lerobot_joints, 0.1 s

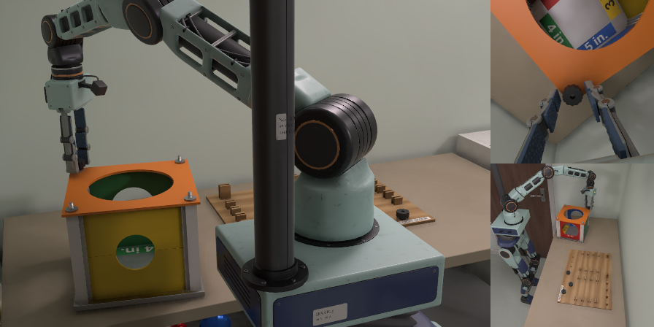R joints -39 57 -22 51 19 74 142, 606 327 237, 0 0 -100, -86 51 0, 44. Torso joints 438. Base. Camera -793 415 696, 89 -30 -33, -33 -94 -2
{"j1.pos": -39.0, "j2.pos": 57.4, "j3.pos": -22.2, "j4.pos": 51.0, "j5.pos": 19.1, "j6.pos": 74.4, "j7.pos": 142.2, "grip.pos": 32, "t1.pos": 437.8, "forward.pos": 0.0, "left.pos": 0.0, "turn_left.pos": 0.0}

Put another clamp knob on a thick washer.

{"j1.pos": -39.0, "j2.pos": 57.4, "j3.pos": -22.2, "j4.pos": 51.0, "j5.pos": 19.1, "j6.pos": 74.4, "j7.pos": 142.4, "grip.pos": 32, "t1.pos": 437.8, "forward.pos": -0.1, "left.pos": 0.1, "turn_left.pos": 0.0}
